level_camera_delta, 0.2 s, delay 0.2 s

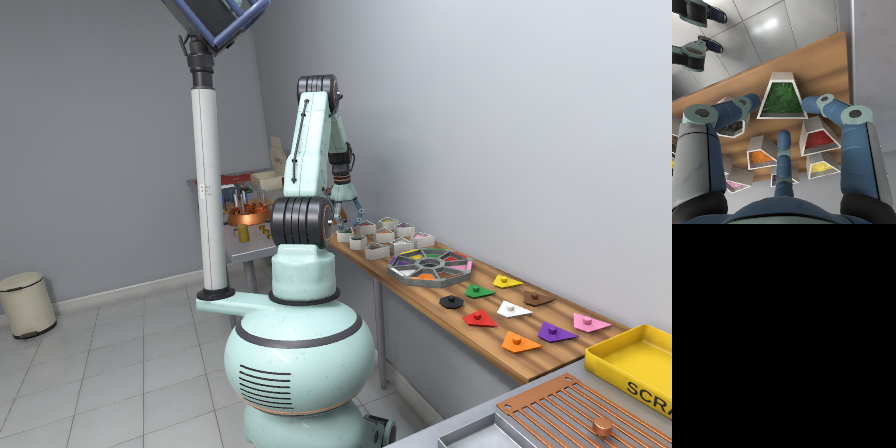R -2 448 1452, 0 100 0, 45 0 89, 52, tips 0 -38 146, 27 16 145, -27 16 145. Camera 512, -3 29 96, 100 9 0

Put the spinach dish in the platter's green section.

R499503499500500500512t500499500i507504501m493504501
